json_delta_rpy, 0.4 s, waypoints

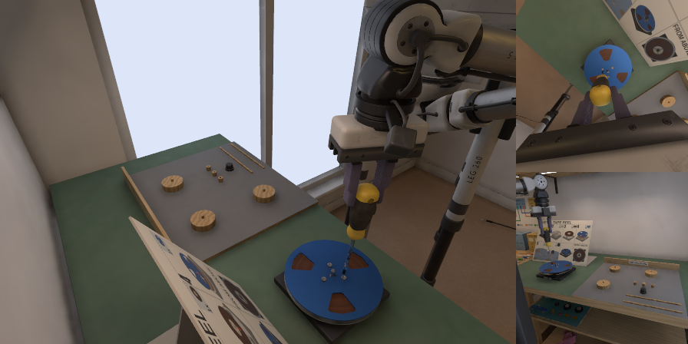R 695 23 242, 0 0 -100, 70 -71 0, 31. Camera 1074 124 520, -66 -52 -55, -61 79 -1

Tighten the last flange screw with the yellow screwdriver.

{"arm": {"position": {"x": -1.0, "y": -2.7, "z": -0.4}, "rotation": {"roll": 0.3, "pitch": -0.3, "yaw": 43.1}, "grip": 0.20}}
